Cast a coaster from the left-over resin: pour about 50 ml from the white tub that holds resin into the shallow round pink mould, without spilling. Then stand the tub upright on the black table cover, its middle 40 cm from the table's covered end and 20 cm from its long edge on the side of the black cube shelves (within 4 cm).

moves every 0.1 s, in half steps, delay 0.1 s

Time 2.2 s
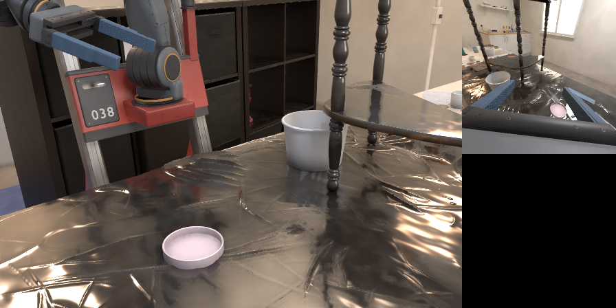C521 R458527443591536477473508404128e436445538

hold
R503502503501500502500
R506504506504498505494
R512510513507496510500
R518516519513494517492
R526520530517492522493
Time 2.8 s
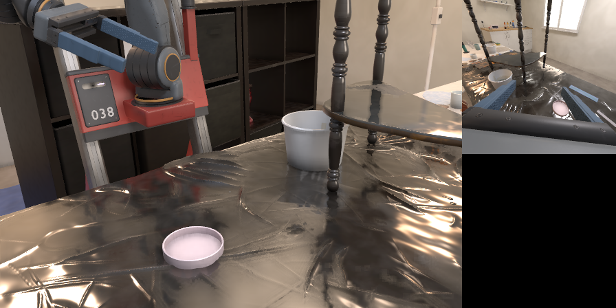C521 R460529445589541480474510404120e437445540

R532524536519490528500
R535526539519488530493
R538524543521488529500
R539524547521488529492
R542524548520488532500
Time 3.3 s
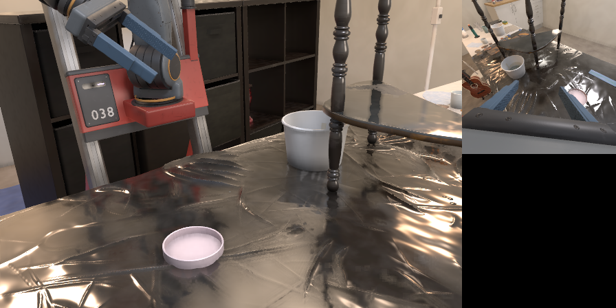C521 R469535456576565499480522405100e442444548

R545524551520488532492
R548524554519488530500
R554526561519488530492
R562528565518488530500
R567528569516488531492
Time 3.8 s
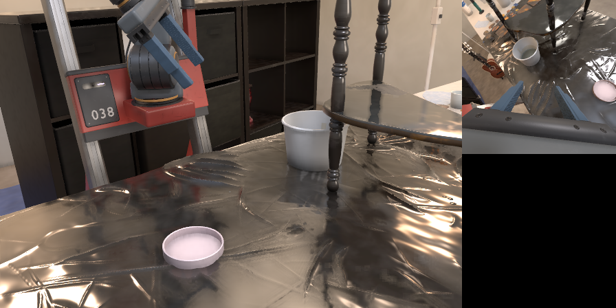C521 R482542471553583520482533407084e444444555

R573526574513490528500
R575526573509490522492
R579526572504490520500
R580526570498492515492
R582526571492494509500
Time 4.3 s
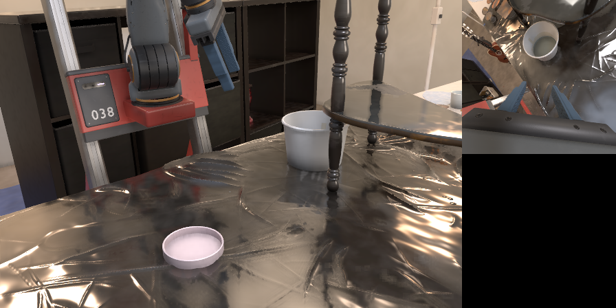C521 R502550491529591530482535408060e441444558

R584528569489494504500
R584528564483494499500
R588530561477496494500
R589532559474496489500
R586536549471496486500
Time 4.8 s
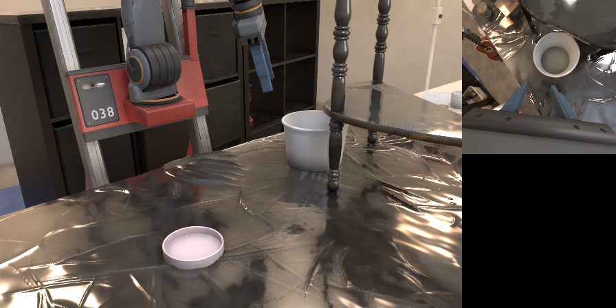C521 R525558508525596515487519403060e435445560

R579536541468498483500
R568536530469498482500
R555536517471498482500
R540532507479500486500
R521522502488500489500
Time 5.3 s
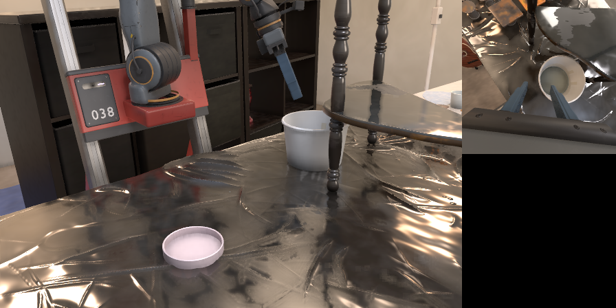C521 R542568517538592489490493401060e433445557

R510512497494500494500
hold
hold
R500500500500500500497
R504506499
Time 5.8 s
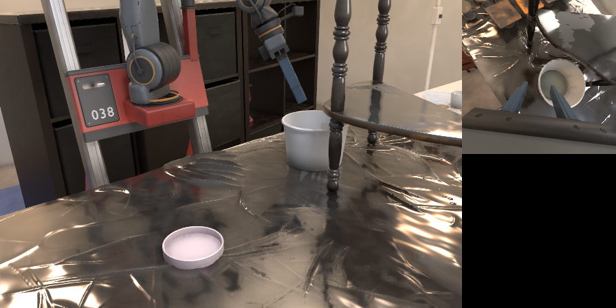C521 R545570517541590486490489401060e434445555

R509514495
R517528488
R526538484
R530548482500500500492
R531550484
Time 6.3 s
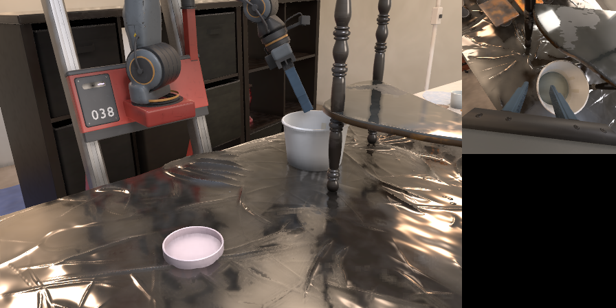C521 R549577514541590486490489401049e442444552

R525548486500500500492
R518540490
R513528494499500498492
R510518497
R506508498500500500497
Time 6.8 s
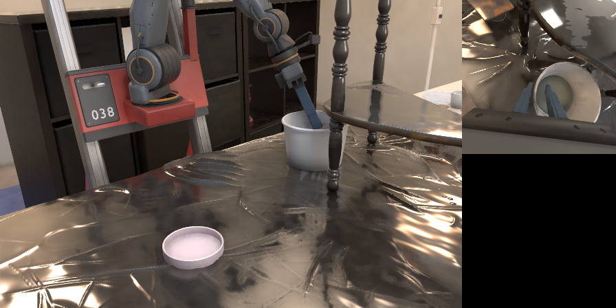C521 R555588512541590486490489401033e458445547

R502502499
hold
R500500500500500500492
hold
R500500500500500500492
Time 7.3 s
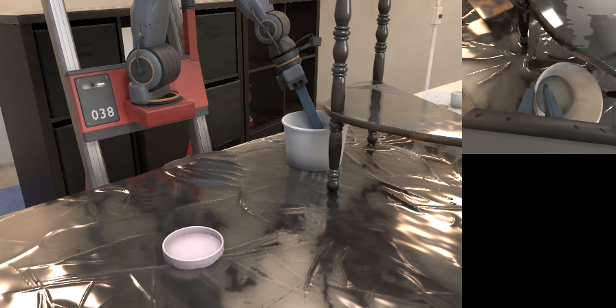C521 R555588511541590486490489401022e460445546

hold
R500500500500500500494
hold
R500500500500500500497
hold
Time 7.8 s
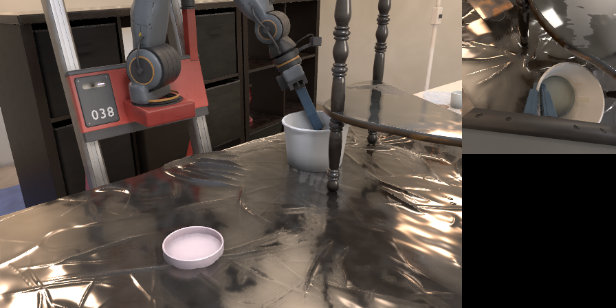C521 R555588511541590486490489401007e460446546

hold
hold
R497490497
R493482492
R482476481
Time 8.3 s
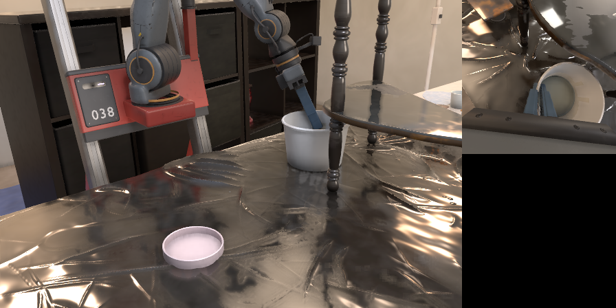C521 R555588511541590486490490401007e459445546

R472476471
R472480471498500499500
R481490479
R488498489
hold
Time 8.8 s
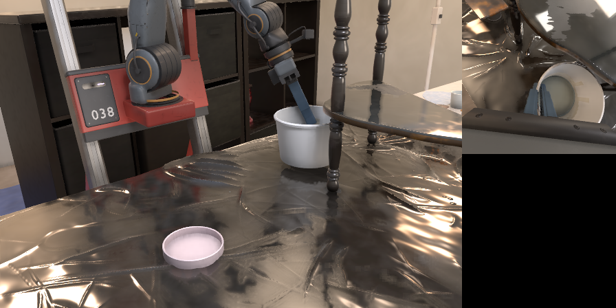C521 R549583505541590486490490401007e452445548

hold
hold
hold
hold
R499498496498500501500
hold
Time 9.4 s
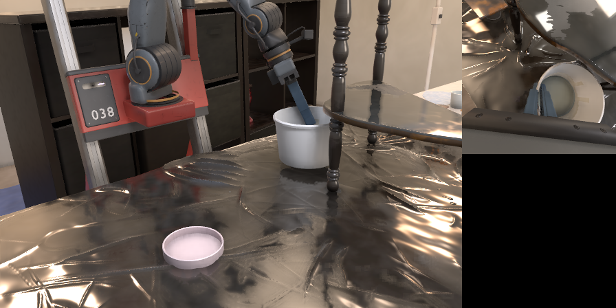C521 R549583505541590486490489401007e452445548

hold
hold
R491498492498502501500
R482498482498506501500
R467496466500514500500
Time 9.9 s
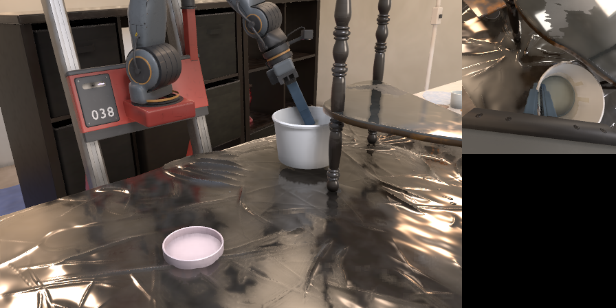C521 R548583504541590485489489401007e452445548

R454494451500520500500
R440490435502524499500
R433488424502528499500
R427488420504530499500
R429486417503530497500
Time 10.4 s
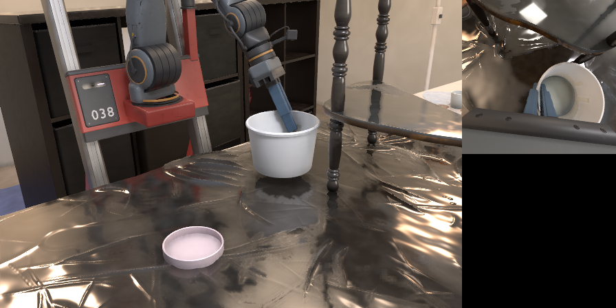C521 R534581488538590480468492406007e447444550

R430484415505528496500
R434482415507528496500
R440480412509528495500
R446476412510524493500
R462470417515520489500
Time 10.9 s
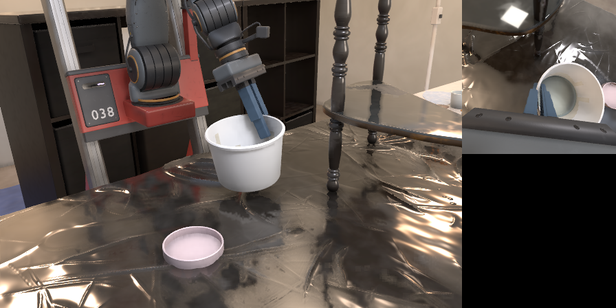C521 R517577466537591479445503417007e446444549

R480464429521514485500
R496462440523508480500
R506464450523506478500
R504468451523504480500
R494472447523504480500
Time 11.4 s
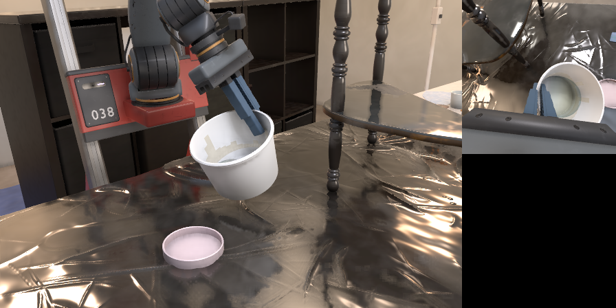C521 R514568449551586495440531427007e449445536

R484476442523506478500
R479478437523508478500
R474482435523508478500
R469486434523508478500
R467490441519508480500
